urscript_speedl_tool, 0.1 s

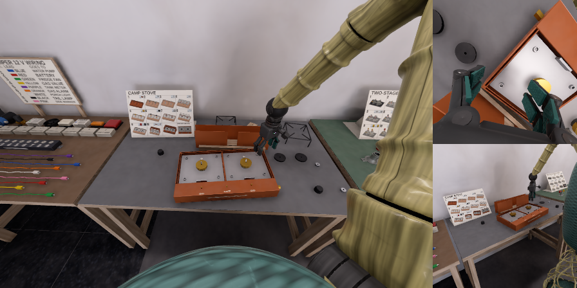R 247 560 578, -1 100 0, -87 0 -49, 85. Base. Head -18 43. Camera 693, 0 68 74, 100 0 0

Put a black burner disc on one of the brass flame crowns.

speedl(in_tool([0.020, -0.245, 0.092, 0.01, -0.04, 0.06]), a=5)
rq_move(62)
set_base([0.000, 0.000, 0.00])
set_head([0.00, 0.00])
